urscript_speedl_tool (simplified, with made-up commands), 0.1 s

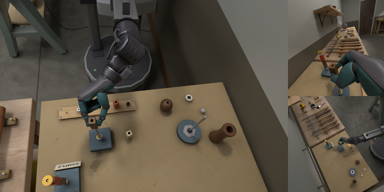R -88 523 169, 9 67 -74, -99 1 -12, 0, tips 16 36 121, 15 64 122, 7 32 71, -8 29 64, -17 31 57. Base. Camera 1616, 10 89 44, 99 -11 0

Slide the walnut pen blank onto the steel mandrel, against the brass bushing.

speedl(in_tool([-0.096, 0.001, 0.091, 0.00, 0.00, 0.00]), a=5)
rq_move(255)
set_thumb([0.000, 0.000, 0.000])
set_index([0.000, 0.000, 0.000])
set_middle([0.000, 0.000, 0.000])
set_ring([0.000, 0.000, 0.000])
set_little([0.000, 0.000, 0.000])
set_base([0.000, 0.000, 0.00])
